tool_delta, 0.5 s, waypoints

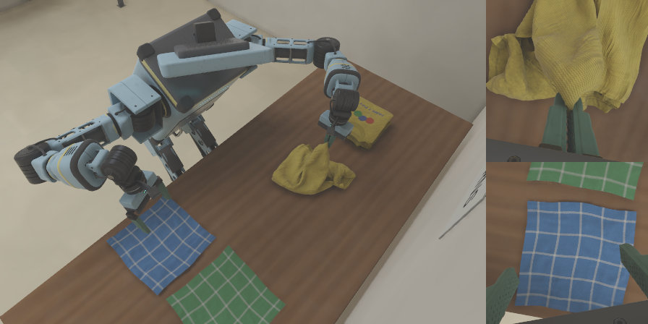R -215 909 507, 32 94 -13, -37 0 -93, 109. L 352 989 852, -7 100 -7, -74 -1 67, 4. Base. Camera 1903, 3 79 61, 100 -4 0

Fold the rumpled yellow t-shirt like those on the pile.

R500500500 L593506450500513500501
